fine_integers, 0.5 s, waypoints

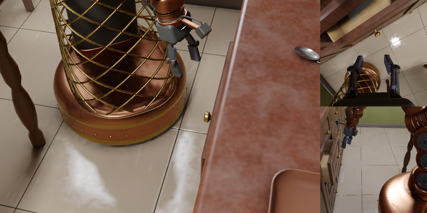R 615 49 701, 18 18 -97, 47 -88 -7, 56. Camera 1355 -260 1419, -65 21 -74, 35 94 -5
61537,4860,70060,-29071,-7078,-3338,5596

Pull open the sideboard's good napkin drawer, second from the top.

65127,3669,60478,-23933,-11572,-8908,5598
